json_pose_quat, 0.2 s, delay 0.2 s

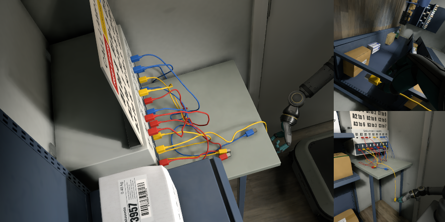R 438 -50 582, 87 11 -47, -13 99 0, 15, tips 12 20 104, 13 58 105, 6 37 62. Base. Camera 772 489 1883, 2 -54 -84, -96 22 -17
{"arm": {"position": [0.438, -0.050, 0.582], "rotation": [0.512, -0.054, 0.857, 0.033], "gripper": 0.015, "thumb": [0.012, 0.020, 0.104], "index": [0.013, 0.058, 0.105], "middle": [0.006, 0.037, 0.062]}, "base": [0.000, 0.000, 0.000]}

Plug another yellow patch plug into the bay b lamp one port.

{"arm": {"position": [0.455, -0.049, 0.573], "rotation": [0.511, -0.068, 0.856, 0.041]}}
